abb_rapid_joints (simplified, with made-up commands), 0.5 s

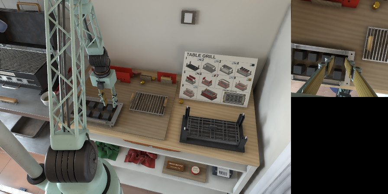R joints -23 38 133 0 9 14, 535 215 70, 0 0 -100, 16 -99 0, 48. Torso joints 153. Base. Camera -176 -402 1054, 61 32 -72, 41 -91 -5
MoveAbsJ [-23.0,37.8,133.4,0.3,9.0,13.6], v10, fine, tool0;
g_MoveTo 48.0;
Set_torso [152.9];
Set_base [0.0,0.0,0.0];

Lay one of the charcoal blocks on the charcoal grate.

MoveAbsJ [-23.3,39.2,134.6,0.4,6.4,13.8], v40, fine, tool0;
Set_base [0.0,0.2,0.0];
